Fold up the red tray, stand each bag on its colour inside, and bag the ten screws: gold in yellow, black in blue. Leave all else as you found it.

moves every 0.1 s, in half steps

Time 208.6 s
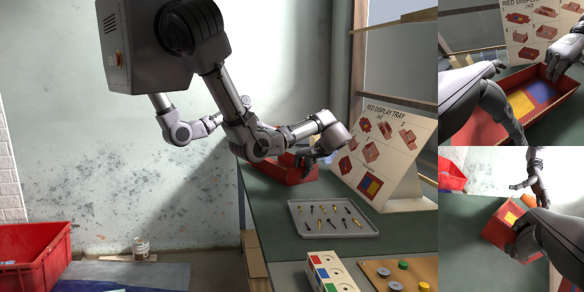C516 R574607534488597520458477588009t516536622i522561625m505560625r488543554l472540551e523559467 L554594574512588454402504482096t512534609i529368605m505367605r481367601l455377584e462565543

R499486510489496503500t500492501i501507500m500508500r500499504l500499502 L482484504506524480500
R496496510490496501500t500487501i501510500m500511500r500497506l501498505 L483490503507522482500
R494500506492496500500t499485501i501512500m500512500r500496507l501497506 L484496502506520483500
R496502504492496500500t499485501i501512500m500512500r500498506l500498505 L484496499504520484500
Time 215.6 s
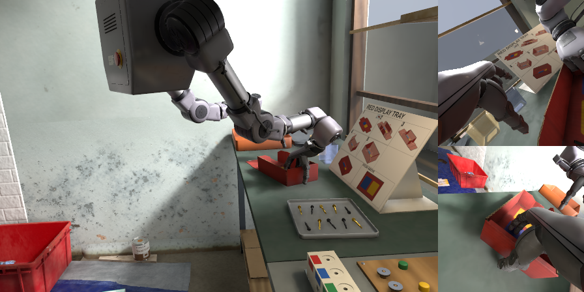C516 R570612540487599494446498584069t515504624i524589625m505588624r489540566l473538559e526549482 L582590597552582475426558533071t515512623i526395625m505456574r489460566l473463559e478547570

Rm500515503 L470558499501496501500
L443526481
L436508457503498503500
Rm500514504 L450500437503500503500
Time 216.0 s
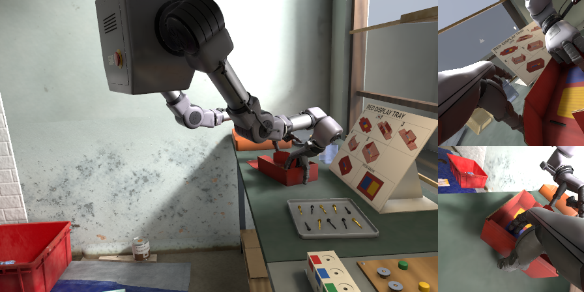C516 R570612540487599494446498584070t515504624i524589625m505588624r489540566l473538559e527549482 L573597593552582478424557533070t514511623i526395625m505456574r489460566l473463559e469554566

L478500422503500506500t501501500
L507500422501500507500t501502500
L533502432501500507500
L548504449501500504500t502500500
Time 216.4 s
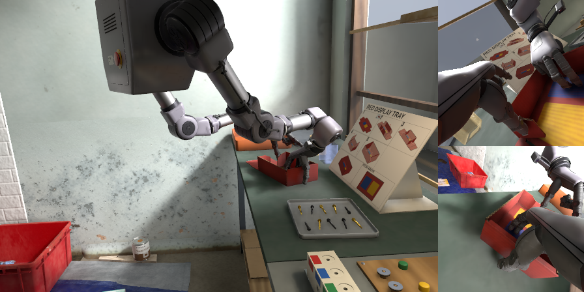C516 R570612540487599494446498584069t515504624i524589625m505588624r489540566l473538559e527549482 L572597580549584479422553534073t514513623i526395625m505456574r489460566l473463559e467560552

L554504469501500504500
L547502484t501498501
L525498497t501497501
L503488500t500492503i500502501
